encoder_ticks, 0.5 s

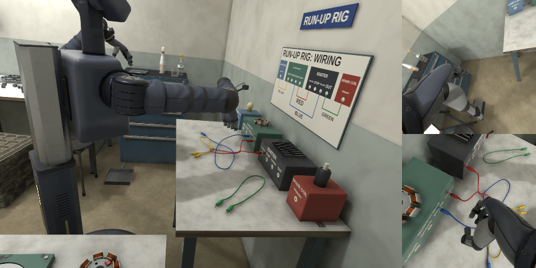R joints 86 19 -87 67 -112 102 -2, 667 -162 99, 49 14 -86, -49 -77 -41, 12, tips 17 28 107, 17 66 108, 7 44 70, -10 40 62, -22 40 56. L joints -45 80 90 113 92 -98 13, 365 490 317, 0 0 -100, -100 0 0, 96, tips 15 12 123, 21 -106 124, 4 -106 125, -13 -107 122, -28 -104 102. Torso joints 671. Base. Camera -234 -835 494, 65 66 -38, 74 -67 11
3031,2268,1063,2808,774,3204,2029,12,17,28,107,17,66,108,7,44,70,-10,40,62,-22,40,56,1535,2961,3073,3329,3093,935,2196,96,15,12,123,21,-106,124,4,-106,125,-13,-107,122,-28,-104,102,671,0,0,2048

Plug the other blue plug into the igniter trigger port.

3041,2283,1032,2891,752,3175,1891,12,17,27,107,17,67,108,7,44,73,-10,40,65,-22,40,58,1535,2961,3074,3330,3093,935,2196,96,15,12,123,21,-106,124,4,-106,125,-13,-107,122,-28,-104,102,671,0,0,2048
